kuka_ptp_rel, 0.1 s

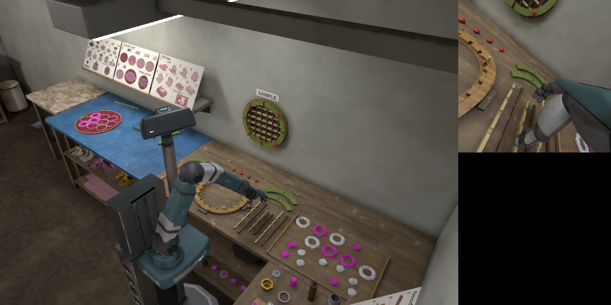R joints -78 22 115 7 0, 156 536 100, 0 0 -100, 20 98 0, 81, tips 15 -1 124, 24 95 125, 6 95 126. Torso joints 514. Base. Camera 878 -535 1393, -52 62 -59, 77 64 -1

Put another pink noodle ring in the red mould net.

PTP_REL {A1 0.22, A2 0.21, A3 -0.31, A4 0.11, A5 0.02}
GRIP(81.0)
